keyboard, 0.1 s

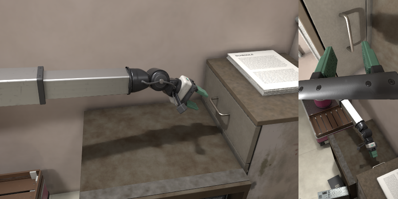R 179 539 796, 85 52 10, -51 85 -10, 50. Camera 665, 0 56 83, 100 0 0

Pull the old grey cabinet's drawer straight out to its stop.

> d6 f3 w2
